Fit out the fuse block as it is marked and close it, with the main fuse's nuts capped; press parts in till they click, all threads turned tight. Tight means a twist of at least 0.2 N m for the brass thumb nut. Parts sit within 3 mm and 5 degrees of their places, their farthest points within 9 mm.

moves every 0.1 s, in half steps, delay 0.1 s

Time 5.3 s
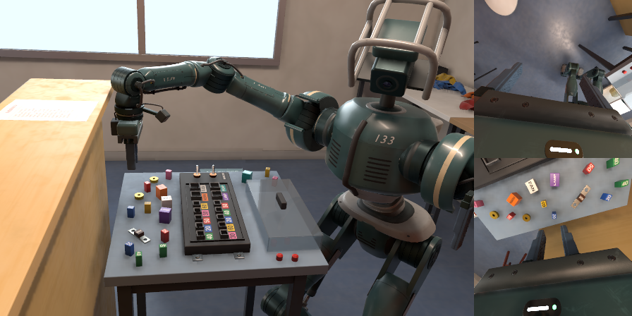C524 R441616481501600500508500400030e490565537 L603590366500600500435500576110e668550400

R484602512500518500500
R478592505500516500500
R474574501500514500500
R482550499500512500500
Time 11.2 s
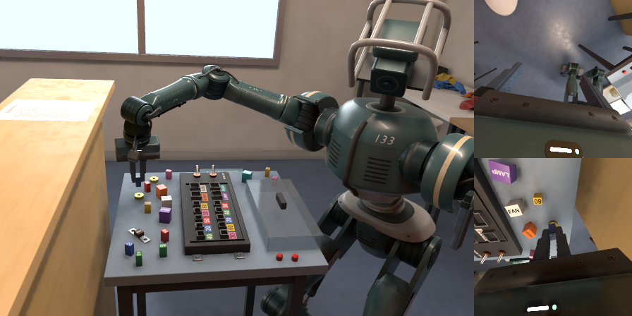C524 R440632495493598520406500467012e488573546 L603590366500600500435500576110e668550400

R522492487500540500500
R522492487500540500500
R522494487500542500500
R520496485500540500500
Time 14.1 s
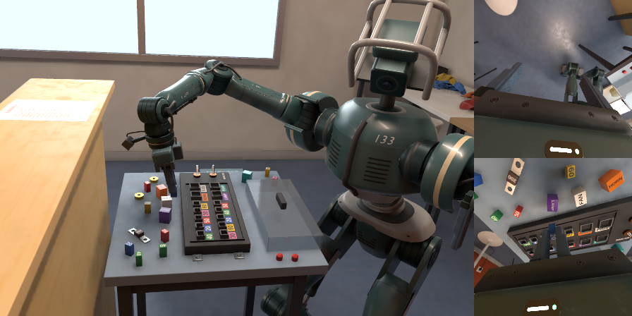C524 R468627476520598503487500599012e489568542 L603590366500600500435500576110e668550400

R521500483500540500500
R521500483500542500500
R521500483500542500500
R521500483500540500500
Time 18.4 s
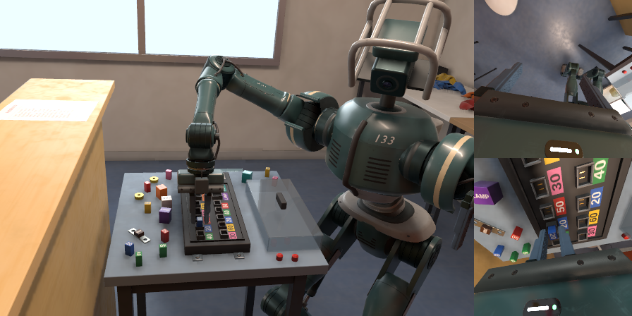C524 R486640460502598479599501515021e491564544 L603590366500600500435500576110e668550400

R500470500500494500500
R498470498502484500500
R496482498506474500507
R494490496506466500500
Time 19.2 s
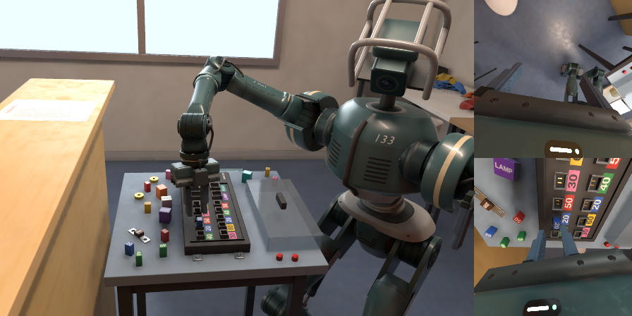C524 R484633459507599487589500546028e491564540 L603590366500600500435500576110e668550400

R486496492506466504500
R486498490506468504500
R486498490504468504500
R486498490504466504500
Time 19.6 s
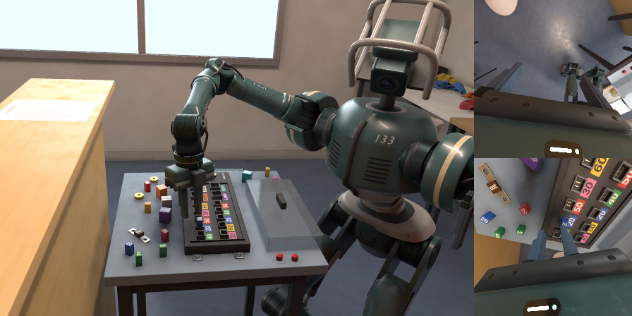C524 R481633457506600492575500566028e490565535 L603590366500600500435500576110e668550400

R486498490504466504500
R484500490504466506500e505498474
R484498490504468506500
R484498490504468506500
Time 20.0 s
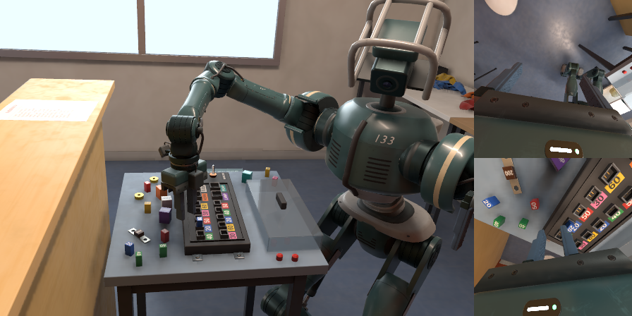C524 R478632455504600497556500583028e491566530 L603590366500600500435500576110e668550400

R484500490504466506500
R484500490504466506500
R484500490502466506500
R484500488502466506500
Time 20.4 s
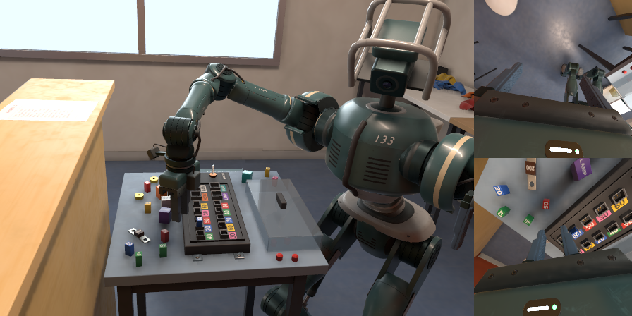C524 R475632453501600500537500593028e491567526 L603590366500600500435500576110e668550400

R484500490502466506500
R486500488502466506500
R484500488500468506500
R484500488500466506500
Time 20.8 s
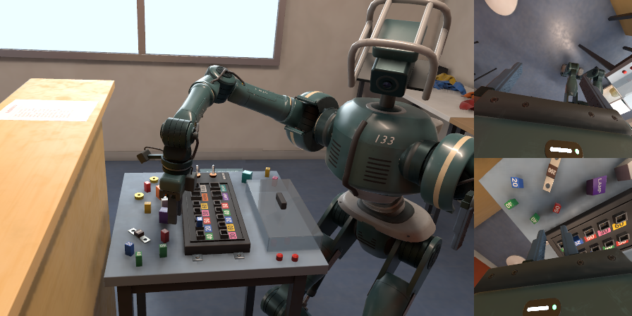C524 R472632450496600501510500600028e492568523 L603590366500600500435500576110e668550400

R484500490500468506500
R490500492500480504500
hold
hold
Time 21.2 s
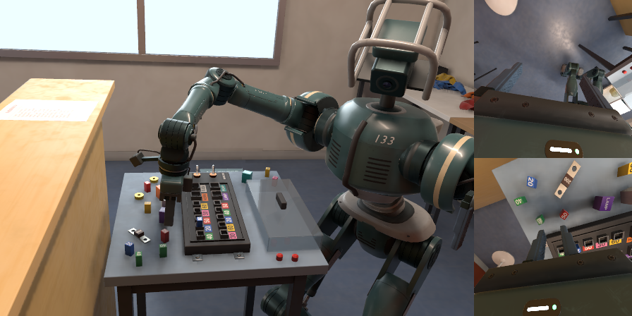C524 R469632448493600499492500600028e492569521 L603590366500600500435500576110e668550400

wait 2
R494500496500486504500
R488500490500472506500
R484502488498466506500
R484502488498468506500
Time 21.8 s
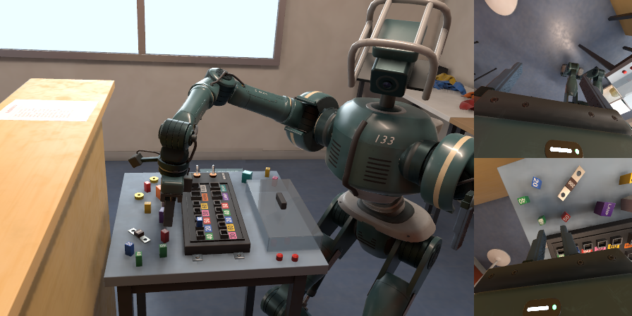C524 R469632447491600499485500599028e492569521 L603590366500600500435500576110e668550400

R484500488498468506500
R484500486498466506500
R484502486498466506500
R484502486496466506500
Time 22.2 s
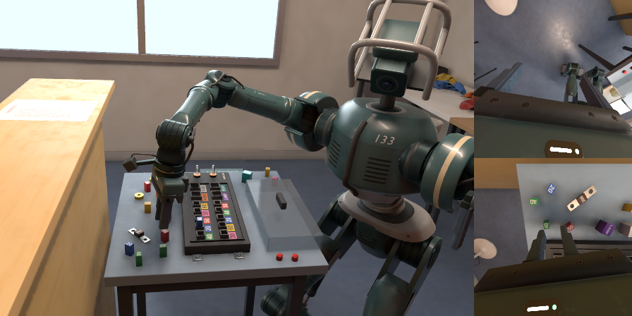C524 R465632444487599494459500591028e491571520 L603590366500600500435500576110e668550400

R486502486496466506500
R486502488496466504500
R486502486496466504500
R486502486496466506500
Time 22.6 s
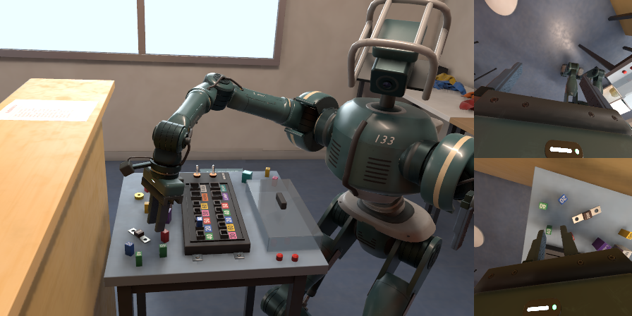C524 R462633441485598488438500578028e491573520 L603590366500600500435500576110e668550400

R486502486496466506500
R486502486496466504500
R486504486494466504500
R488506486494468504500
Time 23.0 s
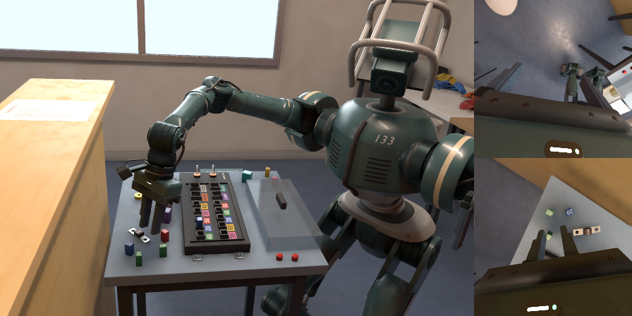C524 R459633438486597482420500560028e490575520 L603590366500600500435500576110e668550400

R488504486494468502500
R488504486494466502500
R488508488494466502500
R488508488494466504500
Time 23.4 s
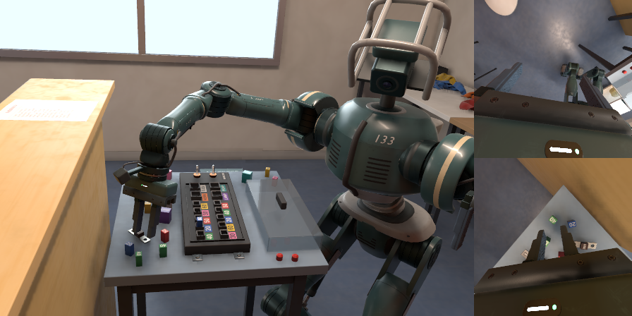C524 R457634435489596474408500539028e489579520 L603590366500600500435500576110e668550400

R490510488494466502500
R492510488494466502500
R494512490494466500500
R496512492494466500500
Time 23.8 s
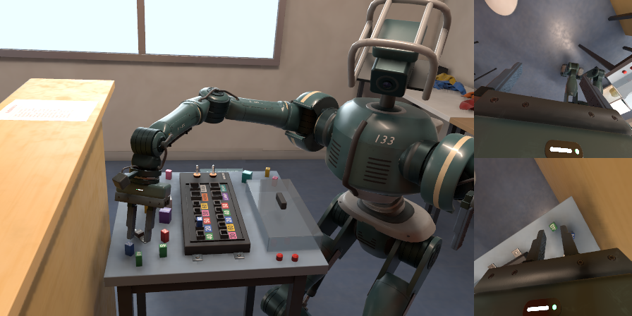C524 R455636433494595469402500519028e488583519 L603590366500600500435500576110e668550400

R498514494494466500500
R500512496494468500500
R502512498496476500500
R502512500498486500500
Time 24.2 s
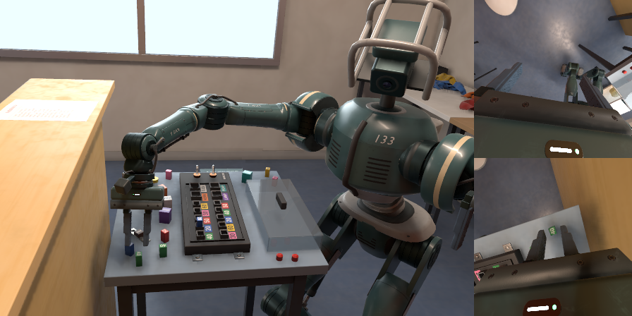C524 R454639431502593464400500494028e488587518 L603590366500600500435500576110e668550400

R502508500498494500500
hold
hold
hold
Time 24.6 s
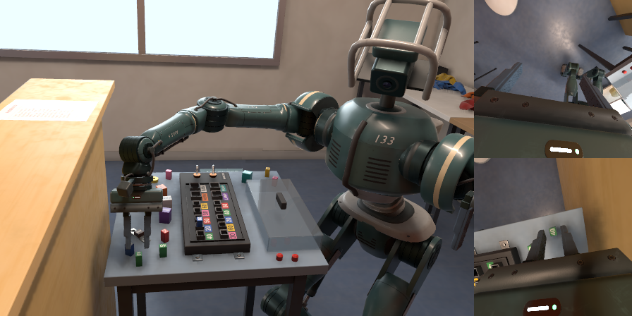C524 R454640431506593463401500485028e488589518 L603590366500600500435500576110e668550400

R502516498500498500500
R504530496500496500500
R502534498
R500522500e500504498
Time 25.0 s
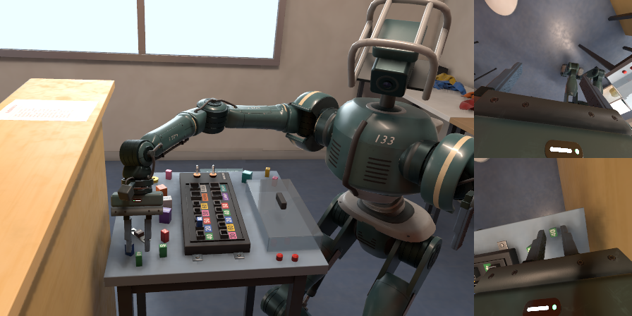C524 R455643431506593463401500483028e488590517 L603590366500600500435500576110e668550400

R500512500
hold
R500502500
R500500500500500500471
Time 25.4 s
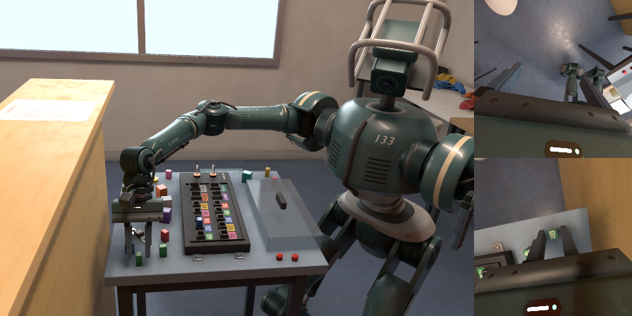C524 R455647431506593463401500483028e488591517 L603590366500600500435500576110e668550400

R500500500
R500500500
hold
hold
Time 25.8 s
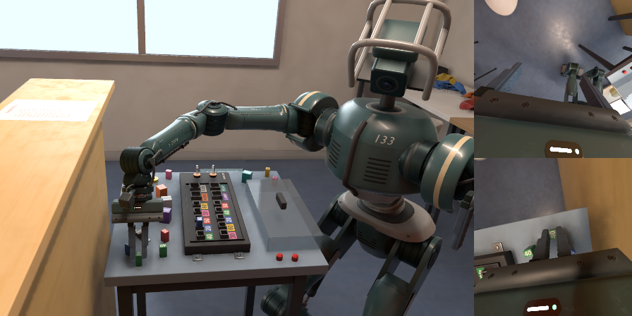C524 R455647431506593463401500483014e488591517 L603590366500600500435500576110e668550400

hold
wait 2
R500482500
R504462502
R516442508
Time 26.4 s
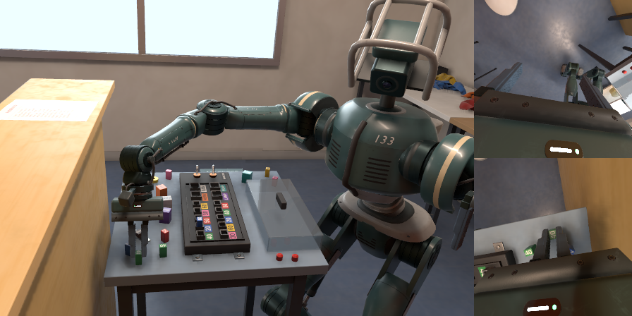C524 R455646431506593463401500483012e488590517 L603590366500600500435500576110e668550400

R531438519
R549440531
R567454540500502498500
R579470546
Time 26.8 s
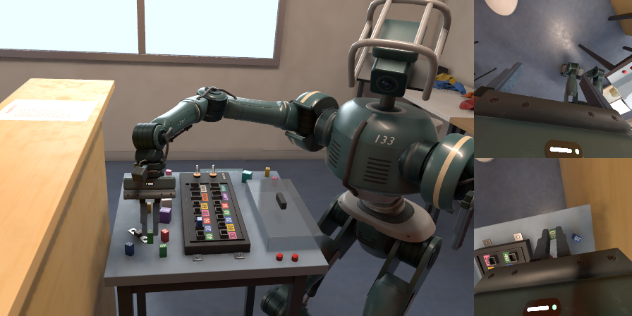C524 R461633434506593463401499483012e487583525 L603590366500600500435500576110e668550400

R583482550
R585492551e500480566
R583500548e502484558
R569516540e501498542
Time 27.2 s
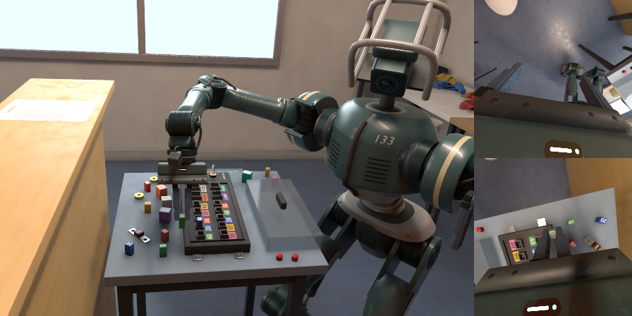C524 R477629444506592462401499484012e486579540 L603590366500600500435500576110e668550400

R545528527e499508528
R524532515e500506514
R508524504e498508500
R500514500e498506496
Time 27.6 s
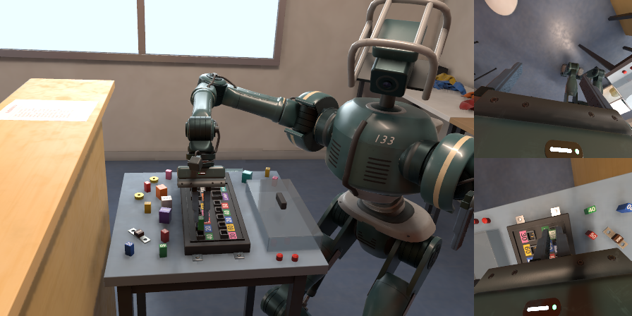C524 R488634451506593463401500484012e486579547 L603590366500600500435500576110e668550400

R500506500
R500500500500502500500
hold
hold
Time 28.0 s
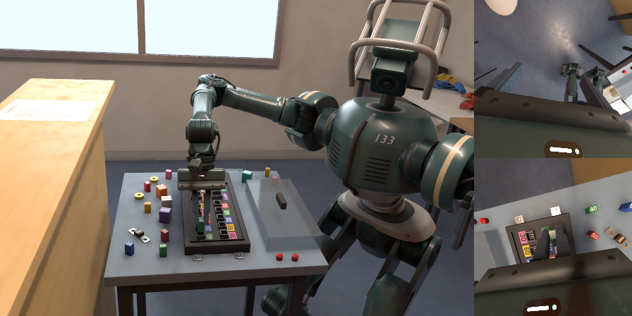C524 R488635451506593463401500485012e486579547 L603590366500600500435500576110e668550400

R500506500
R500512498
R500520500
R500526500
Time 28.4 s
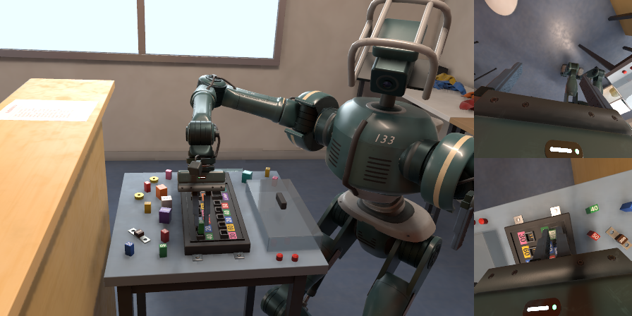C524 R488636451506593463401500485012e486580547 L603590366500600500435500576110e668550400

R500528500
R500530500
R500534500
R500532500
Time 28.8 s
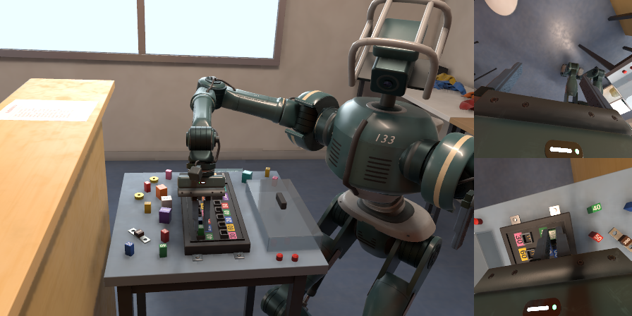C524 R488640451505592462401500485013e486581547 L603590366500600500435500576110e668550400

R500532500
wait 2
R500516500
R500502500504500498510
R502500500502500498509
